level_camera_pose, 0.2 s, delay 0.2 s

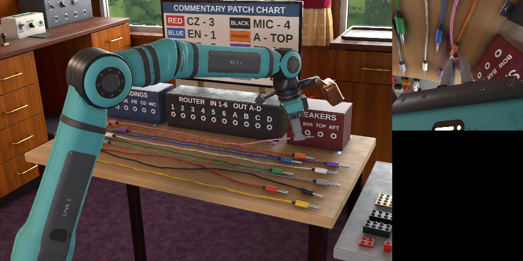R 272 575 1394, 22 98 1, -5 0 100, 13. Camera 648, -2 36 93, 100 5 0
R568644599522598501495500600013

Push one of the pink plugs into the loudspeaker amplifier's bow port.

R562640598521597509461500592007
